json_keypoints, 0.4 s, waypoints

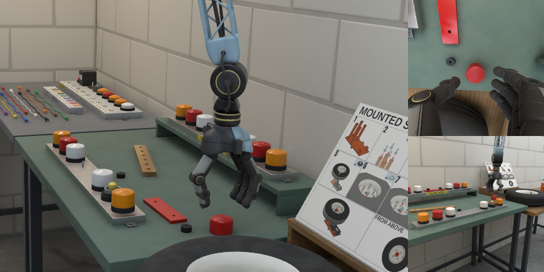R 542 -426 937, 0 0 -100, 97 -25 0, 69, tips 0 -47 175, 30 45 178, 0 45 178, -30 45 178. Camera -478 -1518 1448, 64 73 -24, 76 -65 5
{"arm": {"points": [541.1, -426.3, 1056.5, 498.6, -415.1, 936.4, 584.6, -437.7, 936.7], "thumb": [0.0, -47.0, 175.4], "index": [30.3, 45.3, 177.7], "middle": [0.0, 45.2, 178.1], "ring": [-30.3, 45.0, 178.4]}}

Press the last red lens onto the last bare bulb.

{"arm": {"points": [539.0, -426.1, 1000.5, 494.9, -415.4, 880.7, 581.5, -438.1, 880.2], "thumb": [0.0, -47.4, 175.4], "index": [30.3, 45.2, 177.7], "middle": [0.0, 44.8, 178.1], "ring": [-30.3, 44.9, 178.5]}}
